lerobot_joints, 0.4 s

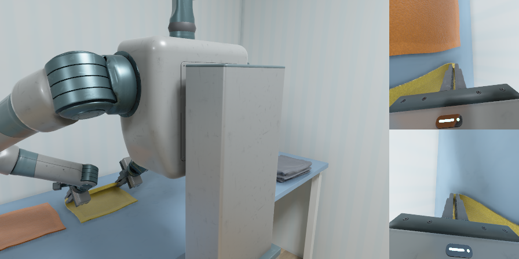R joints 72 28 -125 108 2 -74 30, 647 -139 36, 79 0 -62, -62 0 -79, 6. L joints 67 24 -117 105 4 -77 24, 648 88 35, 78 -1 -62, 62 0 78, 6. Torso joints 815. Base. Camera -443 455 563, 69 -69 -22, -71 -71 1
{"right_j1.pos": 72.4, "right_j2.pos": 27.6, "right_j3.pos": -124.5, "right_j4.pos": 108.3, "right_j5.pos": 2.3, "right_j6.pos": -74.5, "right_j7.pos": 29.7, "right_grip.pos": 5, "left_j1.pos": 67.5, "left_j2.pos": 23.7, "left_j3.pos": -116.8, "left_j4.pos": 105.5, "left_j5.pos": 3.7, "left_j6.pos": -77.3, "left_j7.pos": 23.7, "left_grip.pos": 5, "t1.pos": 814.7, "forward.pos": 0.0, "left.pos": 0.0, "turn_left.pos": 0.0}

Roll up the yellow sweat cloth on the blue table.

{"right_j1.pos": 63.1, "right_j2.pos": 26.8, "right_j3.pos": -124.1, "right_j4.pos": 104.8, "right_j5.pos": -17.6, "right_j6.pos": -84.6, "right_j7.pos": 33.9, "right_grip.pos": 5, "left_j1.pos": 61.0, "left_j2.pos": 21.7, "left_j3.pos": -120.6, "left_j4.pos": 101.9, "left_j5.pos": -16.0, "left_j6.pos": -85.9, "left_j7.pos": 30.4, "left_grip.pos": 5, "t1.pos": 814.6, "forward.pos": -0.1, "left.pos": -0.2, "turn_left.pos": 0.0}
